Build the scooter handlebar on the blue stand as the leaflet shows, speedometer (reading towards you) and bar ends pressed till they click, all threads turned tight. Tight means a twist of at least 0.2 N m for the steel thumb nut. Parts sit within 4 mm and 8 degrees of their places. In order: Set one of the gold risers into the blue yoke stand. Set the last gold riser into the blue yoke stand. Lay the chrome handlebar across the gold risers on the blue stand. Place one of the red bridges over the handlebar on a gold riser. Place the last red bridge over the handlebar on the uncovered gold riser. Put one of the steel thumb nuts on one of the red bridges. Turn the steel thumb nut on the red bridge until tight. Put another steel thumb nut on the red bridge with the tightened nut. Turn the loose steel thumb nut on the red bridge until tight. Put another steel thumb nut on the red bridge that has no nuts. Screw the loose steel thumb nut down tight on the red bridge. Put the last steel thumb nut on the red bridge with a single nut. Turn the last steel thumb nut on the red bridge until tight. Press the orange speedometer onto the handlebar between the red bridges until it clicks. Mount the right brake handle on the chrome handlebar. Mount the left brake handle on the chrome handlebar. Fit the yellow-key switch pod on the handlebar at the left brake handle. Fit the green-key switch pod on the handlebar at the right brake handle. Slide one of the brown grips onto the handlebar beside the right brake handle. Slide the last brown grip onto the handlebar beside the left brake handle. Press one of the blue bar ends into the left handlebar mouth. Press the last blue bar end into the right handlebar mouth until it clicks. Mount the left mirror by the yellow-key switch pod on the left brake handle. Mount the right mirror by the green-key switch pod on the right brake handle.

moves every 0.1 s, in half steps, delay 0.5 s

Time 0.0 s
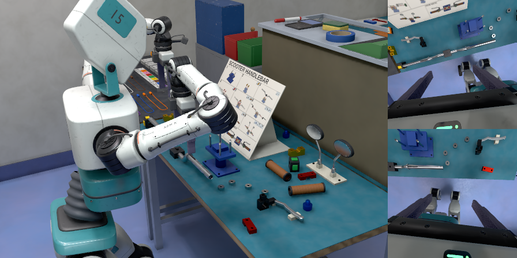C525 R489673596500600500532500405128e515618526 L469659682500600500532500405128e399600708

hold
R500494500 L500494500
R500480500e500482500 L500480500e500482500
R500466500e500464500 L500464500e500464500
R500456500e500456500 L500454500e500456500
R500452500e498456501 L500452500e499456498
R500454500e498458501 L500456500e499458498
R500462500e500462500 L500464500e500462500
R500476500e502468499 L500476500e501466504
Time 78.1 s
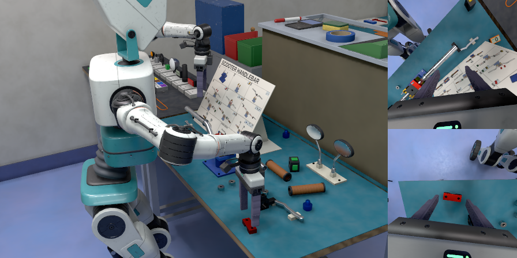C525 R539725560500600500472500596087e489632510 L504675725495600504517497598081e447614767

L500500500
R500500500500500500460
R500500500500500500460
R500500500500500500460
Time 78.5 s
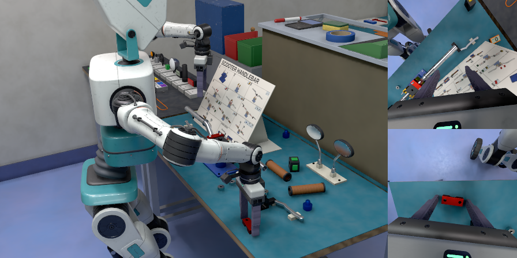C525 R539733560500600500472500596087e491634511 L504675725495600504518497598081e447614767

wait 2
R500500500500500500460
R500496500500500500490
R500480500500500500490
R500460500500500500490
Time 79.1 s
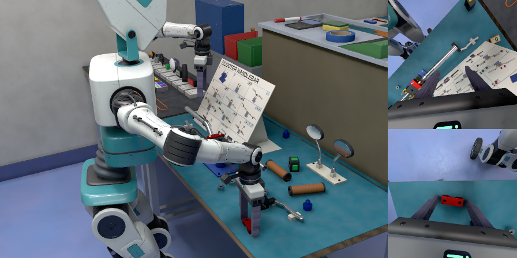C525 R539733560500600501472500596087e492634511 L504675725495600504518497598081e447614767

R502454499
R500460500
R500476500
hold
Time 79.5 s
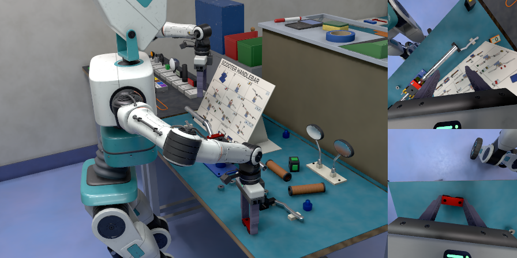C525 R539733560500600500472500596065e491633511 L504675725495600504518497598081e447614767

hold
hold
hold
hold
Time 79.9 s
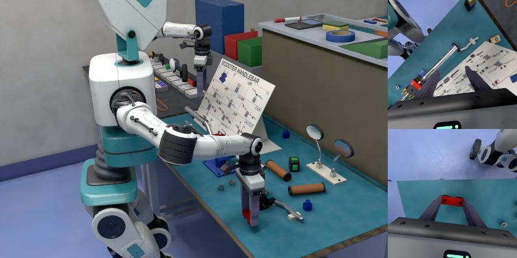C525 R539724560500600501472500596065e489632510 L504675725495600504517497598081e447614767

R500492519500494500500
R497482543500488500500
R494472565500482500500
R489464582500474500500e545476536
R481458590500468500500
R475456590501464502500
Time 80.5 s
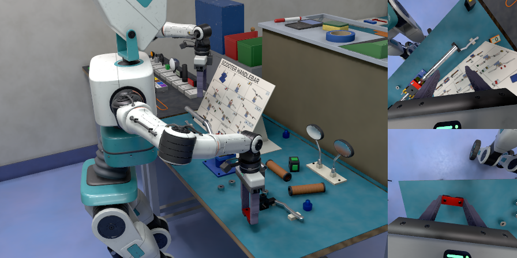C525 R539723560500600500472500596065e489632510 L504675725495600504518497598081e447614767

R469454586501460502500
R467450585501456502500
R466446583502452499500
R466446581502448499500
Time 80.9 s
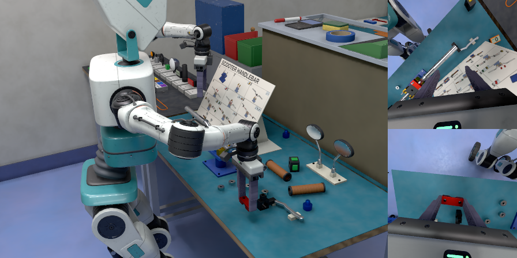C525 R538717576501600500456500590065e499627517 L504676725495600504517497598081e447614767

R466446581501444502500e536464558
R468444580501440502500e535462567
R475448584500436500500e533470569
R484454585500434500500e531476576
